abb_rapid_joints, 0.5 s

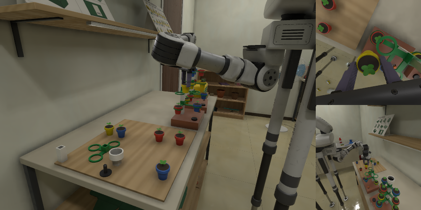R joints -39 103 73 128 69 95 -132, 553 -168 258, 0 0 -100, 65 -76 0, 49. Torso joints 643. Base. Camera 329 758 434, 37 -88 -30, -92 -39 1
MoveAbsJ [-38.6,103.2,72.7,127.6,68.8,95.0,-132.4], vmax, fine, tool0;
g_MoveTo 48.7;
Set_torso [643.4];
Set_base [0.0,0.0,0.0];

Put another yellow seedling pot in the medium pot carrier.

MoveAbsJ [-20.7,107.6,77.0,121.2,67.8,90.9,-149.0], vmax, fine, tool0;
g_MoveTo 46.5;
Set_base [-0.2,-0.2,0.0];
